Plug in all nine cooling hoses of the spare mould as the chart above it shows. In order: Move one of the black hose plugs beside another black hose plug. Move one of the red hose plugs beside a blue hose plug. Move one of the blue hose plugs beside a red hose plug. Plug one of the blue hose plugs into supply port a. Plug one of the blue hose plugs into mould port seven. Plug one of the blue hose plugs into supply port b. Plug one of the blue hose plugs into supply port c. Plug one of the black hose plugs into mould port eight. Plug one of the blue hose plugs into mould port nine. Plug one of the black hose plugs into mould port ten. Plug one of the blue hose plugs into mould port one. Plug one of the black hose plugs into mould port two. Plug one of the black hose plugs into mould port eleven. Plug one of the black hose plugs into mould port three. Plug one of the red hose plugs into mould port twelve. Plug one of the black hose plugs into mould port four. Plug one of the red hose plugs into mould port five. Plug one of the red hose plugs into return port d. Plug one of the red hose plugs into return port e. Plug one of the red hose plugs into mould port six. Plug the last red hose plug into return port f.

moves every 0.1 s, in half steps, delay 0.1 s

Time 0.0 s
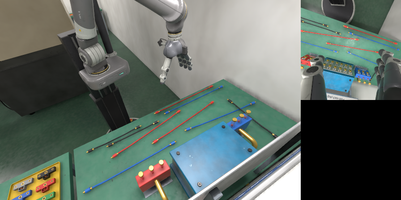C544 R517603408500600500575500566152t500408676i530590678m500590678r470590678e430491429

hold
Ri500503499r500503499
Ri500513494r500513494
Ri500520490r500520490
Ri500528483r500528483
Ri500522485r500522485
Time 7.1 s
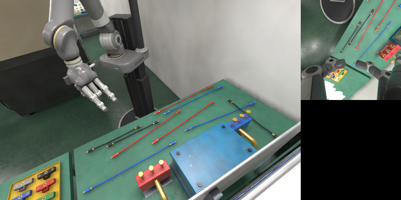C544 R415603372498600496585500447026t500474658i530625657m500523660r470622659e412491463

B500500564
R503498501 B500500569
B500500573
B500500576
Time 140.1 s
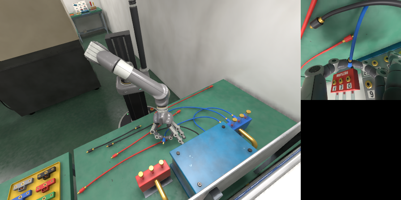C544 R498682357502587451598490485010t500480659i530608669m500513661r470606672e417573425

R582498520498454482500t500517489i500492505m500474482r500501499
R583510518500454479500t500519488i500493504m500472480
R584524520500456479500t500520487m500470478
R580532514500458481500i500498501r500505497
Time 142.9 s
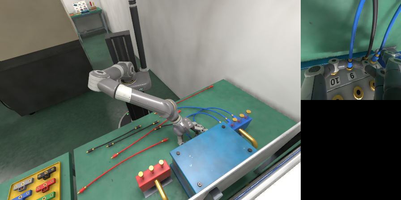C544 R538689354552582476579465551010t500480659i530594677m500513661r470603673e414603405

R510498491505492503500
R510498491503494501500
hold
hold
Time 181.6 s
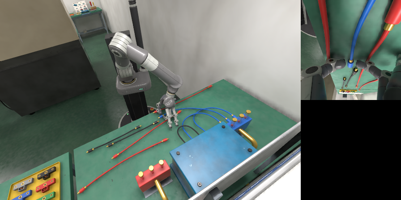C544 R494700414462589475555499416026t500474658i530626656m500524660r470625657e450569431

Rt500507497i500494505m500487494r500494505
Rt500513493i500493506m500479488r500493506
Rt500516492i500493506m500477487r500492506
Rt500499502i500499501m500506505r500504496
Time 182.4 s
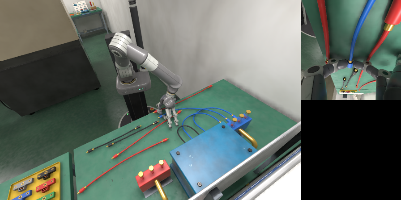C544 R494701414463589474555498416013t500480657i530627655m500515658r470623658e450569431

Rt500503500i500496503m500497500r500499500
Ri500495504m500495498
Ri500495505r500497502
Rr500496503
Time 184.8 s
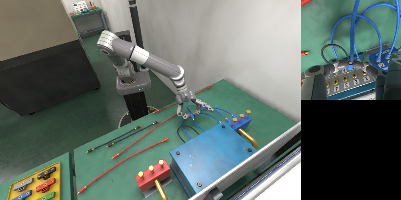C544 R543671385532586460594474520011t500481658i530618663m500515659r470615664e434567431

R556502451503462489500
R542506455502478493500
R530508461501490496500
R516504476
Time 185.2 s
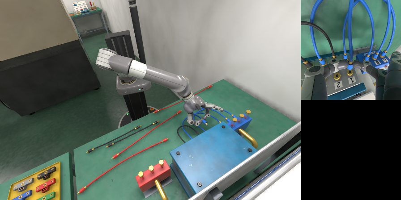C544 R555672375547584473583467544011t500481658i530618663m500515659r470615664e432581416

R505502490m500495498r500501500
hold
Ri500501499r500499501
Ri500499500m500495497r500497502
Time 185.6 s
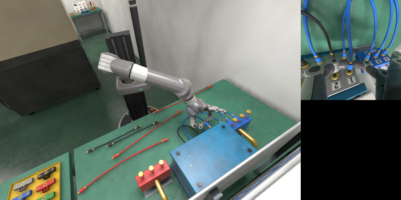C544 R557673371549583474582466546011t500481658i530618663m500515659r470617664e433584414

hold
R500498500502500499500r500497502
R505496488505498503500
R509496476508496504500
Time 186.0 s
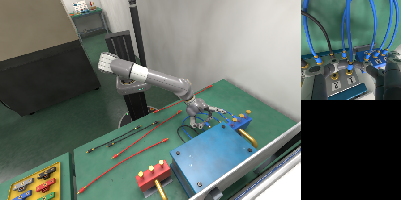C544 R558672372549583474582466546011t500481658i530612667m500515659r470613666e433584414

R512502477505496503500t500504499i500504497m500494497r500498502
R509506482t500505498m500493496r500497502
R507502489i500503497m500492496r500496502e508514491
R506498492i500502498m500491496r500498501
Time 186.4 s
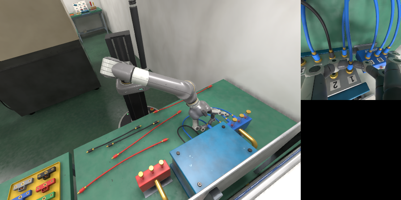C544 R560673367548585478582466546011t500481658i530612667m500515659r470611668e435589411

R503498491t500506497r500497501
Rm500490495r500498501
Rt500507497r500499501
Rm500489494r500501500
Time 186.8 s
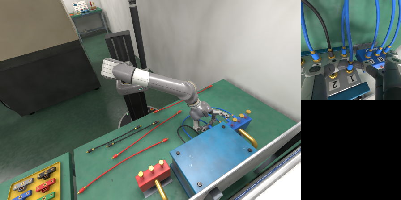C544 R560673366548585478582466546011t500481658i530609670m500515659r470607670e436590410

R501500497500500500500t500508496i500507495m500488493r500501499
R503498495503498501500m500487493r500501499
R503498491505494503500
R505500488t500509495m500486492
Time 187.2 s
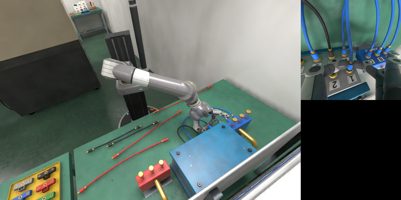C544 R560673366547586479582466546011t500481658i530612668m500515659r470608669e436591410

R508500485
R509500482500498500500t500510495i500501499m500484491r500499501
R509500481
R509500481t500512494m500484492r500498501
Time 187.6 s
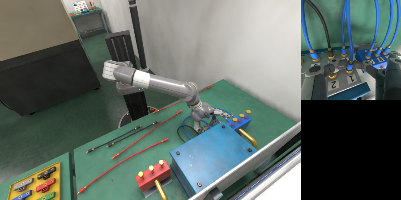C544 R561673365547586482581466548011t500481658i530614666m500515659r470608669e437593409

R508500485
Rt500512493i500502498m500483491r500498501
R507500487
Rt500513492i500502498m500482490r500498501
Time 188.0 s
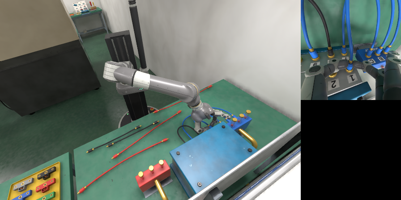C544 R561673364547587483581466548010t500481658i530611668m500515658r470606670e438594408

hold
Rt500514492i500504497m500480489r500497502
R508500485
R509500482t500515491m500479488r500497502
R509500481
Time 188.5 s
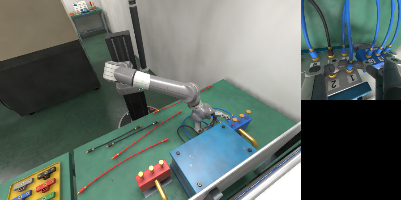C544 R561673364547587483581466548010t500481658i530607671m500515658r470603672e438594408

Rt500516491i500504497m500478487r500498501
hold
Rt500517490i500503498m500476486r500498501
hold
Ri500503498m500475485r500497501
hold
R505500490t500518489i500502499m500474484r500497501
R502500499t500517490i500501499m500476486r500498501
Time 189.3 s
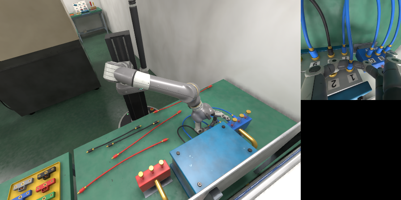C544 R561673364547587483581466548010t500481658i530607671m500515658r470598674e438594408

R501500502t500508496m500488495r500500501
Rt500499500i500499500m500499500r500501500
Rt500498500i500498501m500501500
R500502500t500497500i500500501m500503500
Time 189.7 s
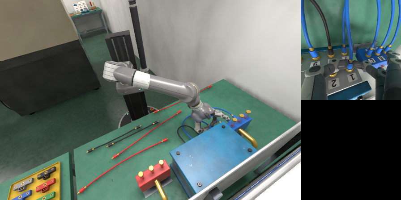C544 R561672364547586482581466548011t500481658i530607670m500515659r470598675e437593409

hold
Rt500498500i500501500m500502500
hold
Ri500499501
R490484503t500496500i500506495m500505501r500511494
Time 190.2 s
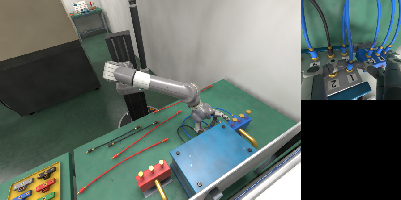C544 R561673364547586482581466548017t500478658i530608670m500518659r470598675e437593409

R479464507i500512491r500517490
R456458508498506501500t500497500i500511492r500516490
R437468507499512503500i500508494r500516489e451460524
R417484503499518504500i500505495m500501500r500511491e442458529
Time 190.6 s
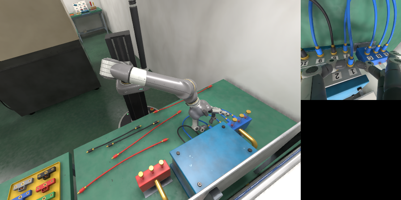C544 R556667365547586481582466547024t500475658i530615665m500522660r470612667e433588411

R403502497497524505500i500506495m500501500r500508494e443454537
R391512495497528505500i500505496r500503497
R387516496498530507500r500505496
R383518495498530507500i500504496
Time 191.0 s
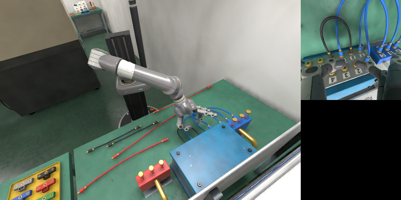C544 R538666365541587473588469535026t500474658i530619662m500523660r470620661e419578420

R383518495498530507500e460458553
R382518493499530509500r500501499e468462550
R384518493499530509500e476464552
R385518494499532509500e483466552
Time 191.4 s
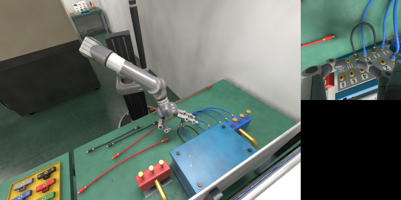C544 R512669363530588463595473514026t500474658i530624657m500523660r470625657e410568432

R383518495501532508500
R382518493501530508500
R384518493501530508500
R384518493501532508500e491484532
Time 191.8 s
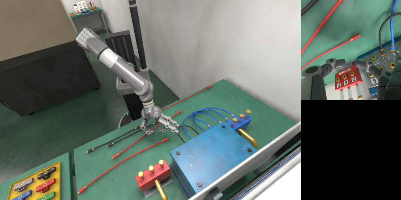C544 R485674362516589456597478490026t500474658i530625657m500523660r470624657e406561443

R384516493501532508500e489488526
R382518493501532508500e493490523
R384516493501530508500
R385518494502530508500
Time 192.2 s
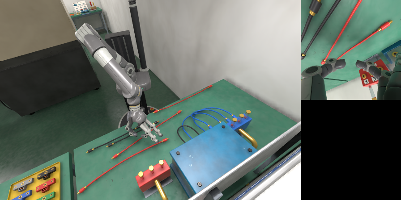C544 R455678360498589455592484464026t500474658i530625657m500523660r470625657e403558450

R384518493502532508500
R382518493503532510500e485506499
R384518493505530509500
R382518493504530507500
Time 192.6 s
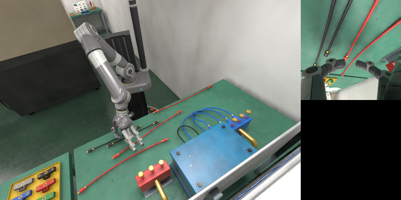C544 R432682358485589458583488446026t500474658i530625657m500523660r470625657e401558452

R384516493502530506500
R384516493502530508500e473516488
R384516493504532507500e469522482
R391518493504530505500e473522481
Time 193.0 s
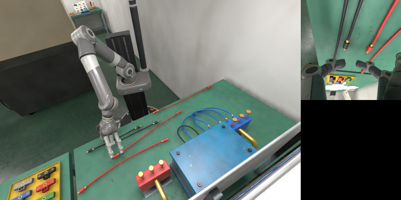C544 R402686357470589467567495426026t500474658i530625657m500523660r470625657e395561450

R401516493504526505500e476522483
R423512495504520505500e481518485
R451508497501512504500
R474502498501506502500
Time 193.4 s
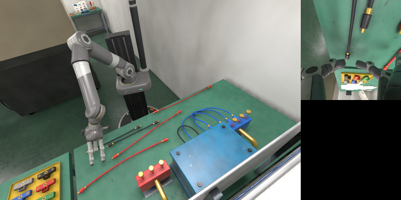C544 R382689356462589476551499414026t500474658i530625657m500523660r470625657e389566447

R487500500501504502500
R494500500
hold
R500500500
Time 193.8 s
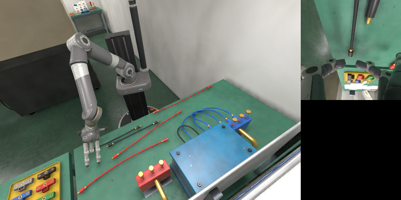C544 R376690355460589479547500412026t500474658i530625657m500523660r470625657e389566446

hold
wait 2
R503520501
R503540501
R500544500
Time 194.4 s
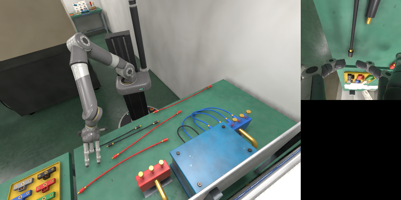C544 R376692355460589478547500412026t500474658i530625657m500523660r470625657e388567445

R502538499500498500500
R502534499
R500528500e489518487
R501520502i500498502
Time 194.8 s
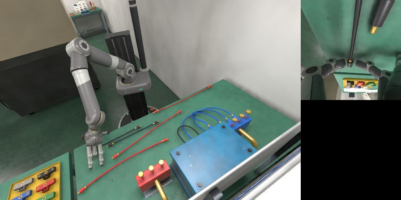C544 R376700355460589478548500412026t500474658i530625656m500523660r470625657e387571440

Rt500505500m500495500
hold
Ri500496504
Rt500503501m500495500
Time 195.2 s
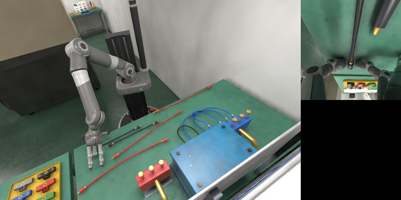C544 R376702356461589476548497412022t500476657i530628653m500521660r470625657e385572441

Rm500495500
Rt500503500m500495500
Rt500501499i500496504m500496498
Rt500508496i500493507m500486492r500496504
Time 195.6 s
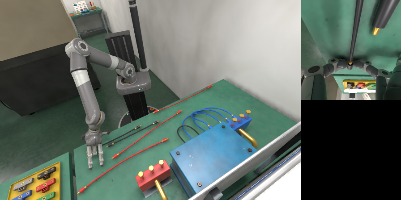C544 R376702356462589476547497412014t500479657i530628653m500516660r470625657e385572441

Rt500514492m500476484r500493506
Rt500516491i500491508m500474482r500493506
Rt500518490i500490509m500473483r500492506
R500510500i500489509r500492506
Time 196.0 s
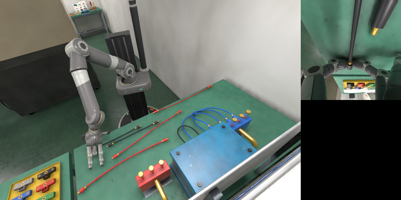C544 R376702355462589475548496412011t500480657i530626655m500514659r470619662e385572441

Ri500489510r500492506
Ri500490508m500473482r500492505
Ri500493506r500492505
R499498503
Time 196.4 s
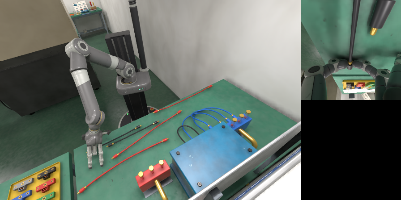C544 R377702355463589475548496412010t500481657i530625656m500514660r470611668e385572441

R499474503r500494504
R504448499506498506500
R515430495504496505500t500516490i500492506m500475483
R529418491501490504500t500513492i500492506m500479487r500499500e524466530
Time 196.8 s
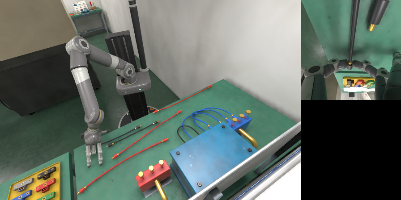C544 R377696355461589477548498412010t500481657i530619662m500514660r470602674e388569443

R542408487501486502500t500512494i500492506m500482489r500501499e526464536
R550402484501484502500t500513492i500492505m500479487r500501499e533464538
R553398481501484502500t500515491i500492505m500476485r500498501e537466537
R557398480501482502500t500517490i500492505m500474483e536470535
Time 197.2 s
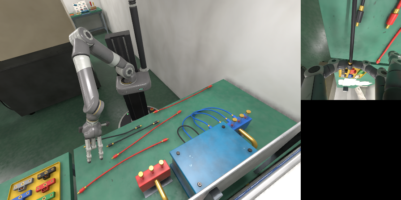C544 R385676352462588473557500418010t500481657i530610668m500514660r470602674e394560452

R560402479499480503500t500518489i500492505m500473481e533474531
R568410476499478503500i500493504e529480524
R578416473498476501500i500496502r500499500
R585426471498472501500
